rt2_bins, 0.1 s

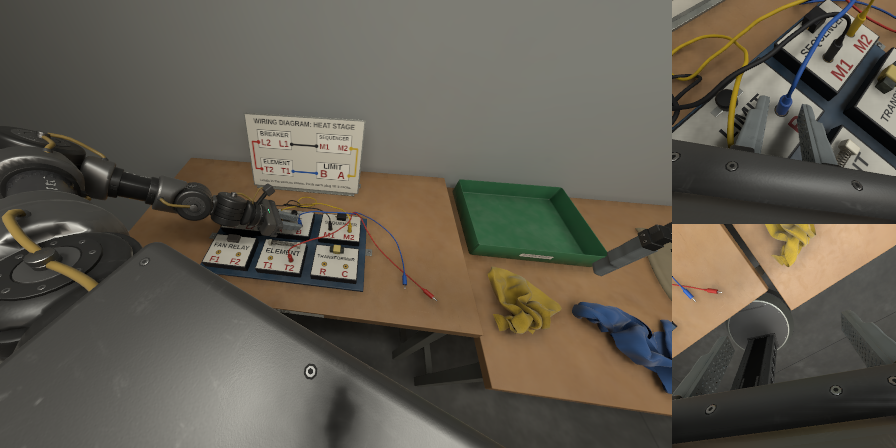R 436 -304 340, 0 0 -100, 0 -100 0, 110. L 447 361 67, 59 -48 -65, -63 -78 0, 30. Base. Head 28 53. Camera 116 35 641, 54 29 -79, 47 -88 0

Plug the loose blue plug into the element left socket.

0 128 128 128 128 128 128 0 133 124 141 132 134 132 185 128 128 128 128 128
